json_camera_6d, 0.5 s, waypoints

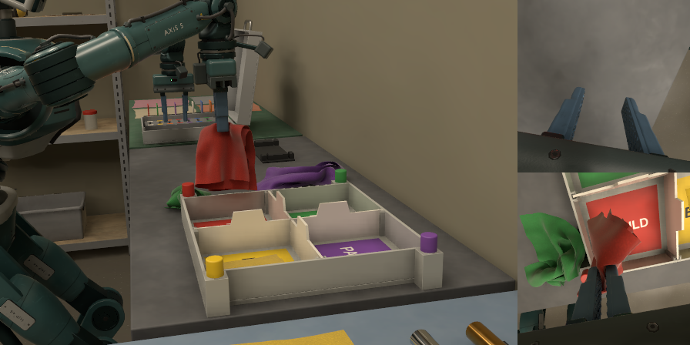R -68 -89 1139, 4 96 26, 20 25 -95, 8. L -235 -155 1742, 2 97 25, -98 7 -18, 44. Base. Camera 401, -4 -97 -25
{"right": {"position": [-0.068, -0.089, 1.139], "rotation": [0.979, -0.091, 0.180, 0.198, 0.251, -0.947], "gripper": 0.008}, "left": {"position": [-0.235, -0.155, 1.742], "rotation": [0.191, 0.243, -0.951, -0.981, 0.068, -0.180], "gripper": 0.044}, "base": [0.000, 0.000, 0.000]}

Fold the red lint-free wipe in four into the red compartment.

{"right": {"position": [-0.066, -0.087, 1.133], "rotation": [0.979, -0.092, 0.179, 0.197, 0.249, -0.948], "gripper": 0.005}, "left": {"position": [-0.235, -0.155, 1.742], "rotation": [0.191, 0.243, -0.951, -0.981, 0.067, -0.180], "gripper": 0.044}, "base": [0.000, 0.000, 0.000]}
